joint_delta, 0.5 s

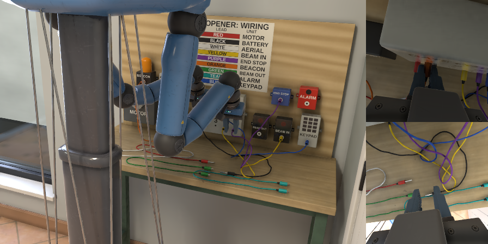R joints 25 -15 140 10 -103 -21, 370 -310 185, 39 0 -92, 0 -100 0, 27. L joints -39 28 79 -18 -83 38, 595 -114 164, 50 0 -87, 0 -100 0, 13. Torso joints 778. Base. Camera -987 -596 699, 89 32 -34, 35 -94 3

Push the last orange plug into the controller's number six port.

L500505492498496504511 B499500500
